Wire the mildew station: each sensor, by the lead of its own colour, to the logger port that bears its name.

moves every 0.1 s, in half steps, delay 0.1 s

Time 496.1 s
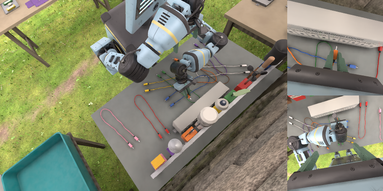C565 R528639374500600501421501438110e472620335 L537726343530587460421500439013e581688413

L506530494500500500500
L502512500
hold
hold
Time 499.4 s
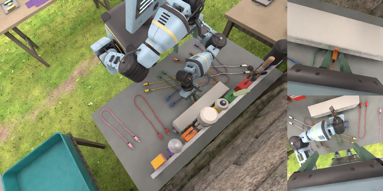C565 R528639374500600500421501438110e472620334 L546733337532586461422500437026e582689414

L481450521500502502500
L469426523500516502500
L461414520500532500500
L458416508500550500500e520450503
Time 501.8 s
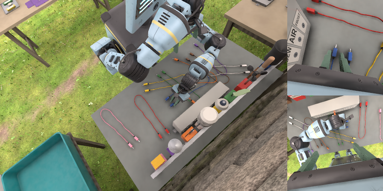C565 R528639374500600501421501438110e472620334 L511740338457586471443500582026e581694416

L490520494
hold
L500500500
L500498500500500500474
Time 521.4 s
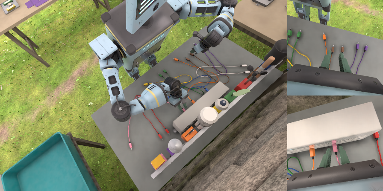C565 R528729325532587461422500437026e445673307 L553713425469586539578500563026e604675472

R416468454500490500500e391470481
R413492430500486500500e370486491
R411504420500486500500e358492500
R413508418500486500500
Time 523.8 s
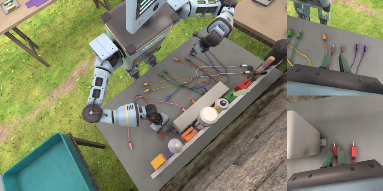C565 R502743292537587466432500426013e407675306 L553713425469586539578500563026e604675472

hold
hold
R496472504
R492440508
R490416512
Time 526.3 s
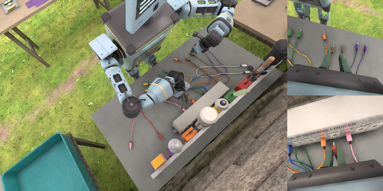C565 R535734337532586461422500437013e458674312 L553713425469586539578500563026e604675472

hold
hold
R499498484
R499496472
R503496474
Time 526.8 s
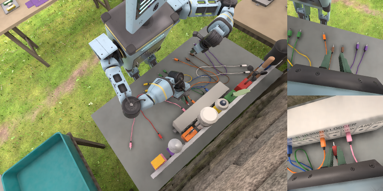C565 R535734335532586461422500437013e456674311 L553713425469586539578500563026e604675472

R509500484
R510502488500502500500
R510502490
R510500490500500500500e504492500
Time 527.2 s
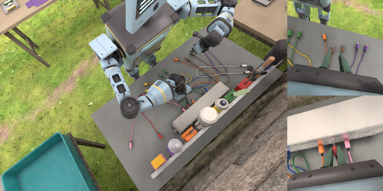C565 R537734332531587461422500437013e456674311 L553713425469586539578500563026e604675472

R509502486
R506502490
hold
hold
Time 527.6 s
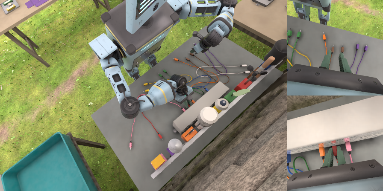C565 R538734330532587461422500437013e456673311 L553713425469586539578500563026e604675472

R511504484
R519506475
R517506477
hold
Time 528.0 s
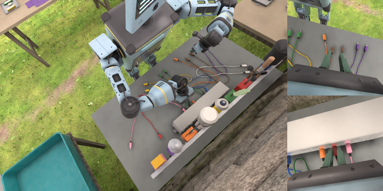C565 R539734329531587462422500437013e457673311 L553712425469587539578500563026e604675472

hold
R506502490
R498500498
R498498500
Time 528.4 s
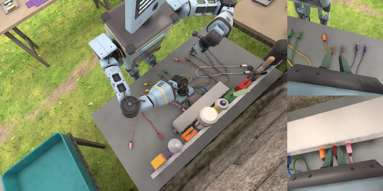C565 R539734329531587462422500437013e457673311 L553713425469586539578500563026e604675472

hold
hold
hold
R498498500500500500513 L494522500
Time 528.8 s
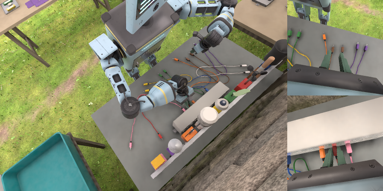C565 R539734329531587461422500437013e456674311 L553713425469586539578500563026e604675472

R496494502 L488548500
R489474514 L488572500
R477452519e492468494 L492584500
R454438510500506500500 L496570500
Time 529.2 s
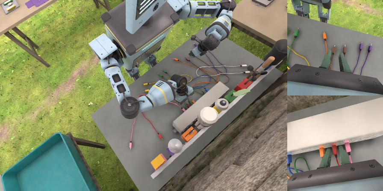C565 R538732330531587462422500437026e456672311 L551722424469586540578500563026e603679471

R428436493500512500500 L498548500
R409456468500516500500 L500524500
R398478444500520500500e403484474
R395490434500524502500e393488478
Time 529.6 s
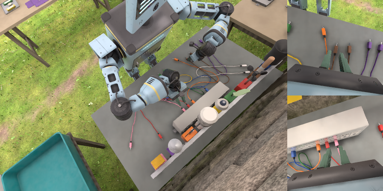C565 R521719328528587459417501445026e439665305 L551733425468586539578500563026e602684472

R395492432500524502500e387492485
R395494432500522502500e386494495
R395494432500522502500e384492503
R395492434500524500500e385494513
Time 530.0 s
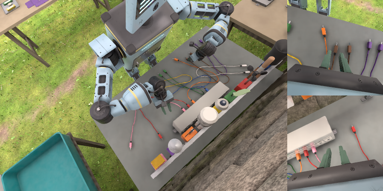C565 R501718315521587455409500458026e421664304 L551733424469586539578500563026e602684472

R395490434500524500500e385496521
R395492434500522500500e391498532
R395492434500522502500
R397490432500522502500
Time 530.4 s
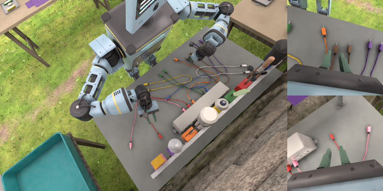C565 R475715299513587452403501476026e390662311 L551733424469586539578500563026e602684472

R395494434500524502500
R395492434500524500500
R399492436500522500500
R414492444500518500500
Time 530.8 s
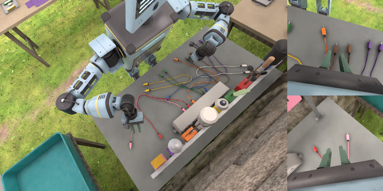C565 R452714284504587451400500493026e371663321 L551733424468586539578500563026e602684472

R434494457500514500500
R465498477500508500500
R488498494
hold
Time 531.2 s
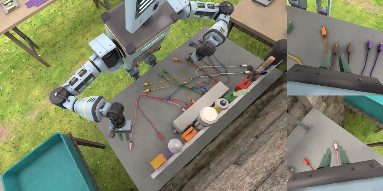C565 R440713277500587451400501501026e366663326 L551733424469586539578500563026e602684472

hold
L494522512498498498500
L487542523496498496500
L485546525
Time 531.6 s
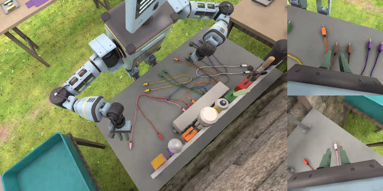C565 R440713277500587451400501501026e366663326 L550736426469587538577500563026e602685475

L487536517
L494520510
hold
L500500500
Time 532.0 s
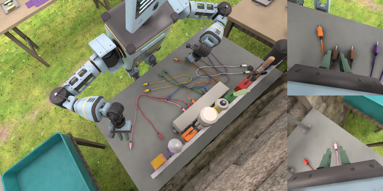C565 R440713277500587451400501501026e366663326 L548742429470588538577499563026e601687476

L500500498498500500474
hold
L500500500
hold
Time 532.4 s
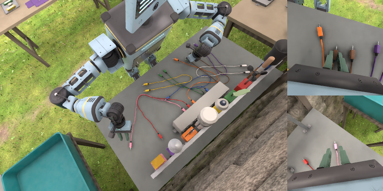C565 R440713277500587451400501501026e366663326 L548742429470588537577500563013e601687477

hold
hold
L500470500
L500436498502498500500
R500500500 L498414488500488500500
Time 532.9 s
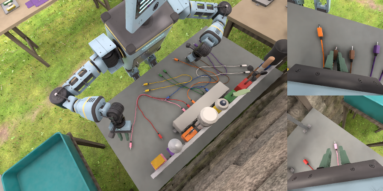C565 R440713277500587451400501501026e366663326 L548738429470588537577500564013e602684476

L495410476500474500500e512460494
L492436458502452502500
L490470440502432502500
L491490430500424502500
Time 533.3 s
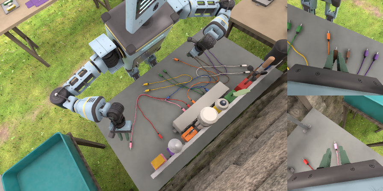C565 R440713277500587451400501501026e366663326 L546723423461588528558500582013e603679476

L491496430500424500500
L493498430500422500500
L493498428498422500500e500496502
L495498428498422500500e500496496
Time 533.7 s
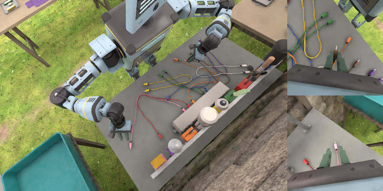C565 R440713277500587451400501501026e366663326 L545721409452587506511499599013e603679476

L497498428500424500500e502502492
L499498430500424500500e503504486
L499496430498422500500
L499496432498422500500
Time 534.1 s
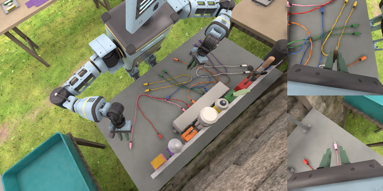C565 R440713277500587451400501501026e366663326 L544721392458587475449500586013e603680472

L501498432500422500500
L503498432500422500500
L503498434498422500500
L503498436498422500500
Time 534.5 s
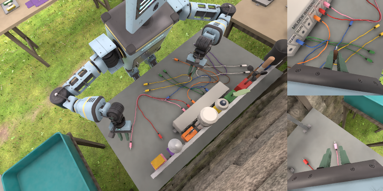C565 R440713277500587451400500501026e366663326 L544720379475587458414500550013e603682463

L505498436498422500500e482518405
L505496436500422500500e474514397
L505496438500422500500e464514394
L504498442498422500500e456514396
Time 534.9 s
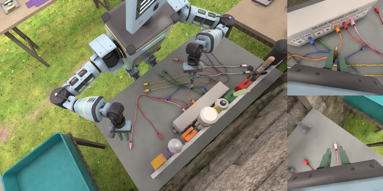C565 R440713277500587451400501501026e366663326 L544720363506587451401500488013e596687438

L504504444498426498500
R500500500 L506532450498440498500
L510560460498458500500
L513568475500478500500
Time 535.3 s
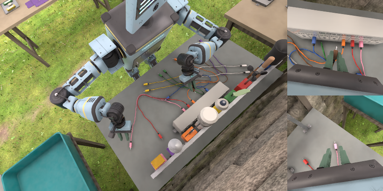C565 R440713277500587451400501501026e366663326 L546724351529586459418500442013e587693422

L511554486
L504532494
hold
hold
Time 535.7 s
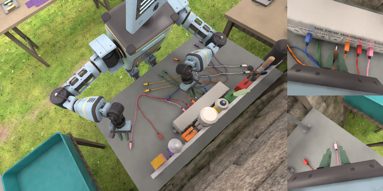C565 R440713277500587451400501501026e366663326 L547734348532586461422500437013e585697423

hold
hold
L516500497e508490506
L528498493
L524498491
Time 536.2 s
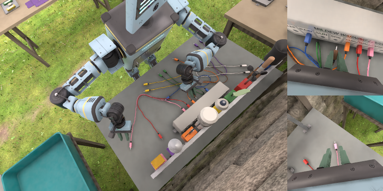C565 R440713277500587451400501501026e366663326 L550734348532586461422500437013e587695424

L512500489
L508500488
L508500488
L508500488
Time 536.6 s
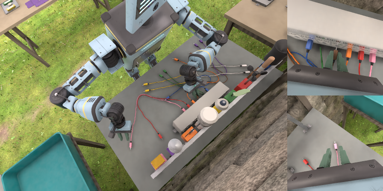C565 R440713277500587451400501501026e366663326 L552734346531587461422500438013e587695424

L513502487
hold
hold
hold
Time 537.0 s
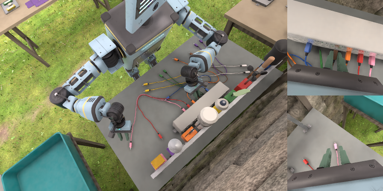C565 R440713277500587451400501501026e366663326 L553733344531587461422500438013e587694424

L513504485
L521506475
L519508479
L517508483
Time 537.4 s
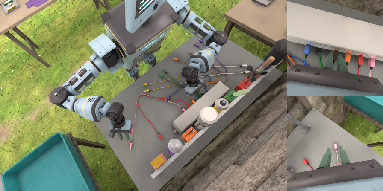C565 R440712277500587451400501501026e366663326 L554733343531587462422500438013e586694423

hold
hold
L508504492
L502500500
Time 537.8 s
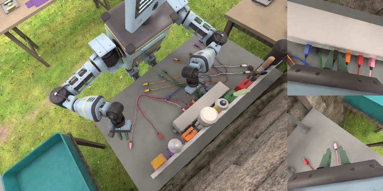C565 R440712277500587451400501501026e366663326 L554733343531587462422500438013e586694423

L500500502
hold
hold
hold
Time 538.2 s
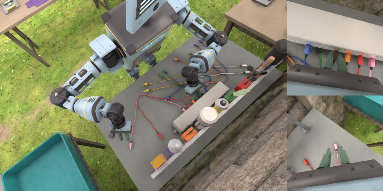C565 R440713277500587451400501501026e366663326 L554733343531587461422500438013e586695423

L500500500500498500513
hold
hold
hold
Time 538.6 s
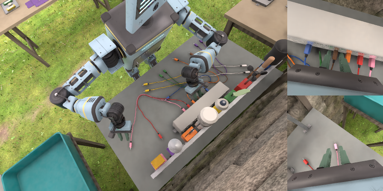C565 R440713277500587451400501501026e366663326 L554733343531587461422500437026e586695423

L498496502
L489472514500502500500e508484498
L477448525498506500500e512474498
L462438536500524500500
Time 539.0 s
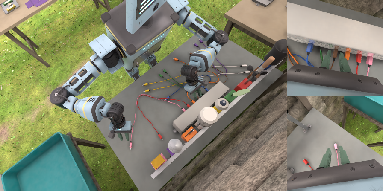C565 R440713277500587451400501501026e366664326 L552728346531586460421500439026e588692423

L456442544500544500500
L456466542500564500500
L456492536502574500500
L459504534502578502500
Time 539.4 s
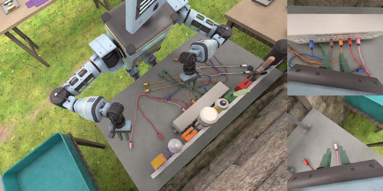C565 R440713277500587451400501501026e366663326 L544720354515586452405500470026e592688428

L459504534502580502500e526486555
L458502536500580500500e522484549
L458502538500578500500e518486541
L458504540502578502500
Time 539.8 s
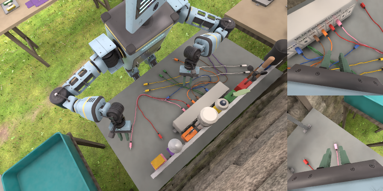C565 R440713277500587451400501501026e366663326 L535720362486586452404500529026e597686439

L460502540500578502500
L462502540500578500500
L462504542500580500500
L462502544500580500500
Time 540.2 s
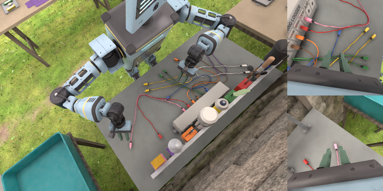C565 R440713277500587451400501501026e366663326 L525721372459586471442500581026e600684444

L464502545500578500500
L466502547500580500500
L468504547500580500500
L468504547500580500500
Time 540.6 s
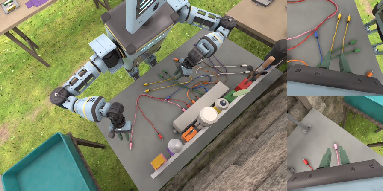C565 R440713277500587451400501501026e366663326 L518722382450586498497500600026e598685439

L470502545500578500500e482498451
L470502545502578500500e478496445
L472506547502578500500e472502443
L470522549500574500500e468514449
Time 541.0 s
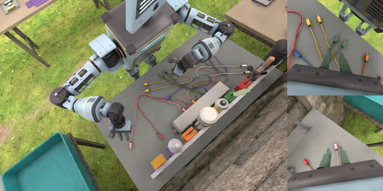C565 R440713277500587451400500501026e366663326 L511723392457586527553500585026e593685428

L468540551500566500500e468522457
L472548541500542500500
L481546527500518500500
L491528514
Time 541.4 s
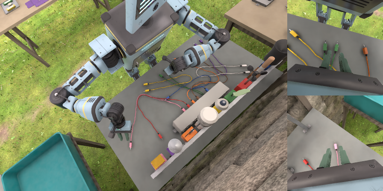C565 R440713277500587451400501501026e366663326 L506731400468586539577500563026e588689422

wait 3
L500500500
hold
hold
L496522512
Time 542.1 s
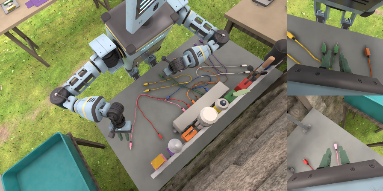C565 R440713277500587451400501501026e366663326 L505733402468586539578500563026e587691422

L489542526500498500500
L487544527
L489536520
L494522510
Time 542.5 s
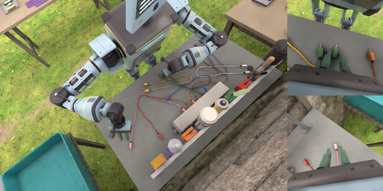C565 R440713277500587451400501501026e366663326 L503741406468586539577500564026e587697425

hold
hold
L500500500500500500474
hold
hold
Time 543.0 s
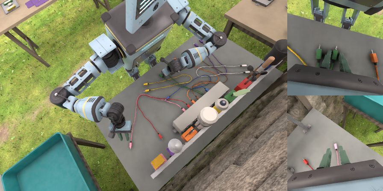C565 R440713277500587451400501501026e366663326 L503742407468586539577500564014e586697425

hold
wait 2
L490478512
L479456527
L466454549
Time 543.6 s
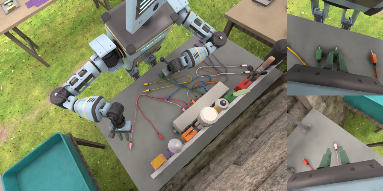C565 R440713277500587451400501501026e366663326 L502741408468586539577500564013e586697425

L455464566
L455474568e485504479
L464474557
L487462521500496502500
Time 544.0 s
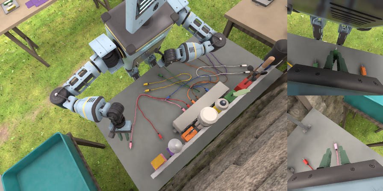C565 R440713277500587451400501501026e366664326 L493732422468587539577500564013e584696420

L517448485500490500500
L546446452502474500500
L567450431502456500500
L579464419500442500500
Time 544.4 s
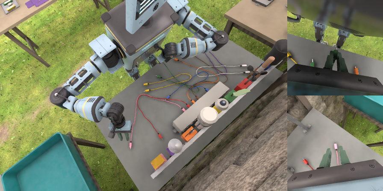C565 R440713277500587451400501501026e366664326 L496723419465587536571500571013e588691423

L588476416500432500500
L590484414500428500500e540472588
L592484414498428500500e529472575
L592484414498426498500e521476563
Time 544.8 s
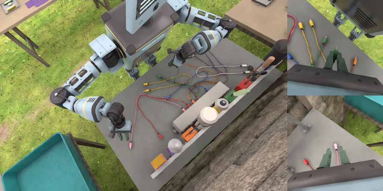C565 R440713277500587451400501501026e366663326 L517716398451586512523499597013e600682445

L589488418500426500500e514482551
L585490423500426500500e510484542
L581492431500426498500
L576494441498426498500
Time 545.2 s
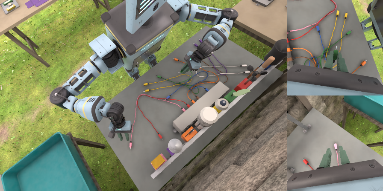C565 R440713277500587451400501501026e366663326 L536713381452586485468499595013e603679454

L572496449498426498500
L566500459500424500500
L559502466500424500500
L551506476500426500500
